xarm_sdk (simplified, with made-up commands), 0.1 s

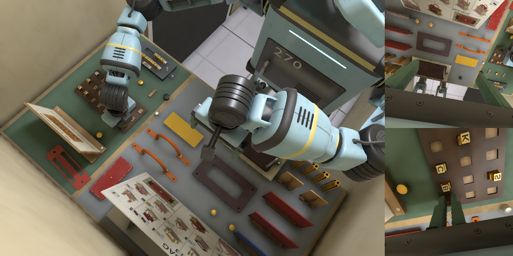R 488 -384 32, 1 1 -100, -100 2 -1, 10. L 459 -60 398, 0 0 -100, 0 -100 0, 110. Base. Camera 729 6 1115, -33 -16 -93, -62 78 9
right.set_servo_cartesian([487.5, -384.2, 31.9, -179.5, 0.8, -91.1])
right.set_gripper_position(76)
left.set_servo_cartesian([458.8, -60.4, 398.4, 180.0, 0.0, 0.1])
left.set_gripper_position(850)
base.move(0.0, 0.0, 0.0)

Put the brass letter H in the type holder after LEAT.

right.set_servo_cartesian([486.1, -384.4, 47.9, -179.5, 0.8, -91.1])
right.set_gripper_position(0)
left.set_servo_cartesian([458.9, -60.4, 398.7, 180.0, 0.0, 0.1])
base.move(-0.2, -0.2, 0.0)
